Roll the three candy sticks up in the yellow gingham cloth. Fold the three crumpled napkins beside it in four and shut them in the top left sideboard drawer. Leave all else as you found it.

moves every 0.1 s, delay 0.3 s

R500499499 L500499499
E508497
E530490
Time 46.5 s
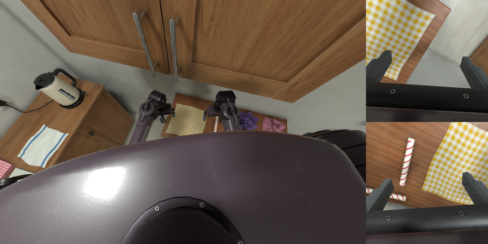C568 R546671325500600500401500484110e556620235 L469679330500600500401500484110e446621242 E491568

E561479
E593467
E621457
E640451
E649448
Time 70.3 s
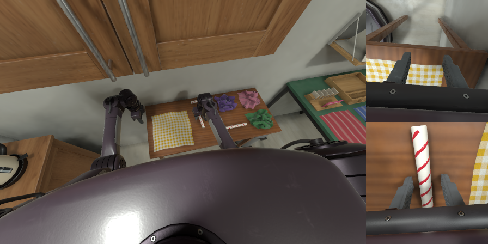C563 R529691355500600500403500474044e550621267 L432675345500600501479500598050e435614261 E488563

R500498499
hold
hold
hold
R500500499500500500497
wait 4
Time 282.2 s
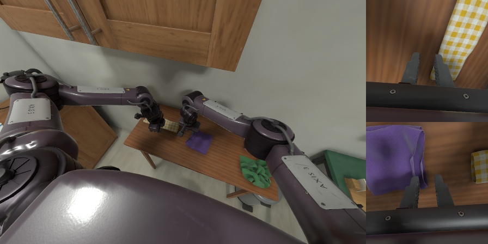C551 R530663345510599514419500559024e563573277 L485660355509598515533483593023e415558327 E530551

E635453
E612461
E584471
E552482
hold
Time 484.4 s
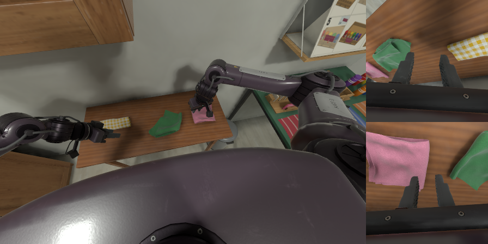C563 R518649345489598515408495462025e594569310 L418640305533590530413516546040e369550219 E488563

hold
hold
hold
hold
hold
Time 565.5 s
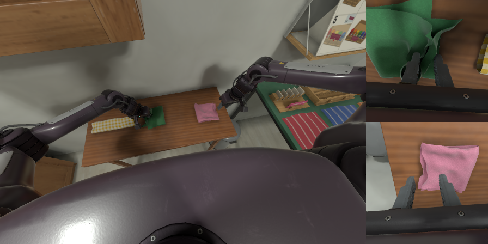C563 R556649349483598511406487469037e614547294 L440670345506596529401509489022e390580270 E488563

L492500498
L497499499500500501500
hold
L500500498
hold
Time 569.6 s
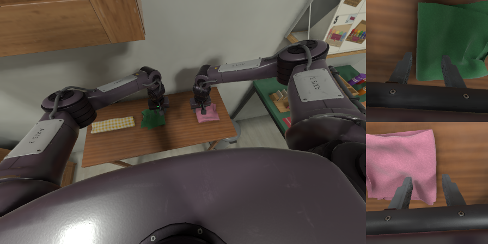C563 R524666354504600508402505481046e577555321 L464666351493600506402494479046e423572295 E488563

R500500500
R500500500 L499499499
L499499499
R500499499
hold
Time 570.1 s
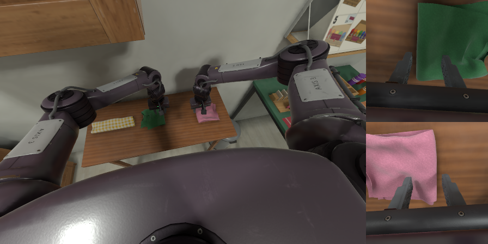C563 R524666354504600508402505481046e577555321 L463666351493600506402494479046e422572295 E488563

hold
R500505498 L499506498
R501511498500501500500 L499512498
R501513498 L499512498
R500510499500501500500 L499510498
R499507499 L499508498
R500506499 L499506498
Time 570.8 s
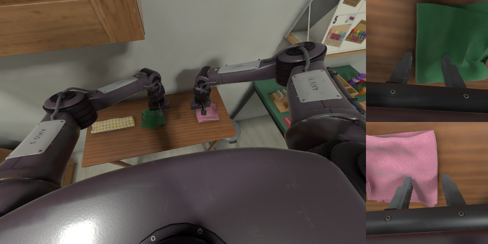C563 R525670354504600508402505482046e576558321 L463669351493600506402494479046e423574295 E488563

R500505499 L499504498
R500503499 L500503499
L500502499
hold
hold
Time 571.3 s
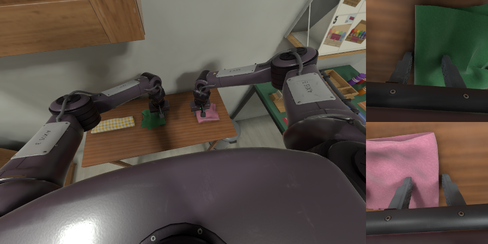C563 R524674354504600508402505483046e575560321 L463674351493600506402494479046e424576294 E488563

R500501499
R500501499500500500495 L500501498500500500494
hold
hold
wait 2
R500501499501500499497
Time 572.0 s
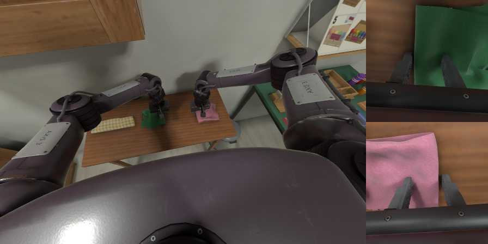C563 R524674354503600508402504483042e575560321 L463674351493600506402495479045e424576294 E488563

hold
R500501499500500500500
R501501499500500500495 L499501498500500500495
L498501498
R503501499500501500495 L497501498
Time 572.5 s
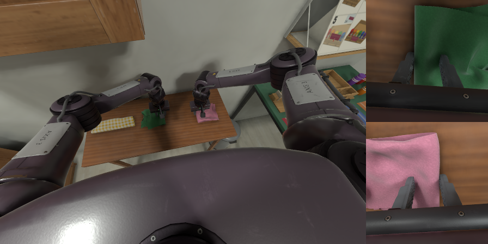C563 R524674355504600508402505483038e575560321 L463674351493600506402495479040e424576294 E488563

R504501499 L496501498499500501500
R503501499500500500495 L495501498499500501495
R503501499 L495501498
R502501499500500500495 L495501498500500500495
R503501500 L495501498
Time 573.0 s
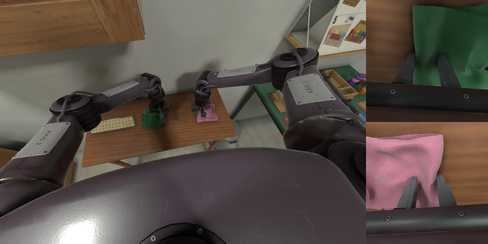C563 R525674355504600508402505483024e576560321 L462674351493600505402494479030e424576294 E488563

R503501500500500500495 L496501498501500500495
R503501499 L496501498
R503501499500500500496 L497501498500500500495
L496501498
R502501499500500500497 L497501498500500500495
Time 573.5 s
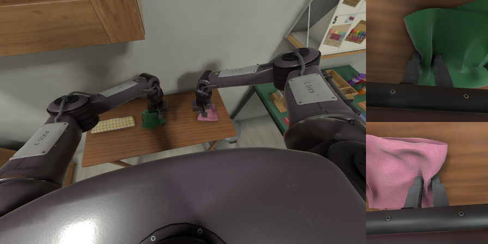C563 R527674355503600508402505483014e577560321 L461674351493600506402494479021e422576294 E488563

R503501499 L497501498
R502501499500500500497 L498502498500500500497
R503501499 L497502498
R503501500 L497502498500500500497
R504501500 L496502497
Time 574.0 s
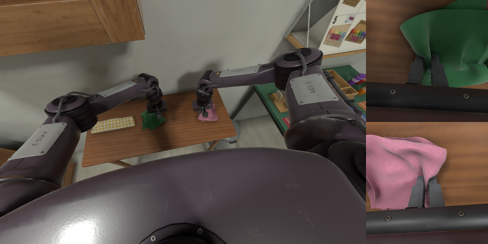C563 R528674355503600508401505483003e578560321 L459674351493600506402494479007e422576294 E488563

R504501500 L495502497
R502501499500500499505
hold
hold
hold
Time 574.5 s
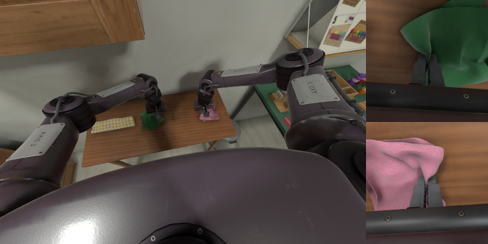C563 R529674356503600508401505483003e578560320 L458674350493600506402494479004e420575293 E488563

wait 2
R501497499 L498498498
R502493499e500493501 L497493498
R502489499 L497489498e497492502
R503485499 L496486498
R504483500500499502500 L494483498500500498500
R506481500500499503500 L494481497500501497500
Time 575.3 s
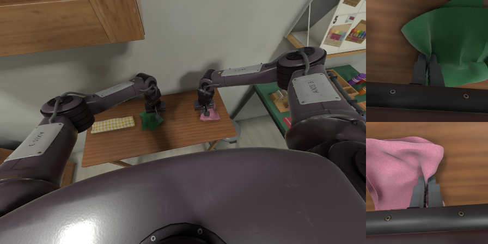C563 R530672355504600508402505483003e579557320 L458672350493600506402494479003e419574293 E488563

R508478500499498504500 L492478497501500496500
R509478501499498503500 L491477496501500496500
R505486500500499502500 L494485497
R501495499
hold
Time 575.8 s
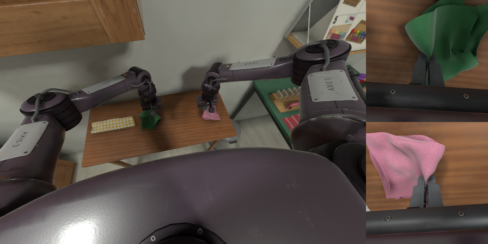C563 R534662356499600507402500481003e588552317 L454662349497600507402499479003e409569290 E488563

hold
R499499499
hold
R499498498 L499499498
hold
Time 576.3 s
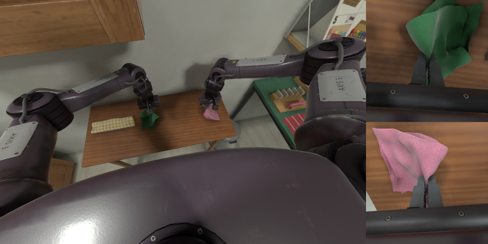C563 R534660356498600507402499481003e589551316 L453660349498600507402500479003e409569290 E488563

L500500498
hold
hold
hold
R505489499 L496488498
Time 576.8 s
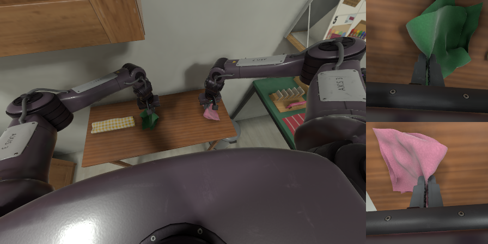C563 R534660356498600507402499481003e589551316 L453660348498600507402500479003e409569290 E488563

R509478500 L492477497e491485499
R510474500 L490473495e490478500
R508476499499499500500 L492476494e492481500
R505477499 L493477495e494483500
R503477498500499499500 L494478495e495482500
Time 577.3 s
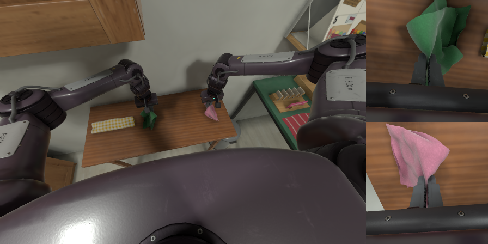C563 R537653356498600507402499481003e593548314 L451652348498600507402500479003e405563289 E488563

R501477497 L495478494e495477500
R498477495e501490499 L497478492e495477500
R496477494e500488499 L497477490e496479499
R494478493 L498478489e495480497
R493481492 L499482488e496481497
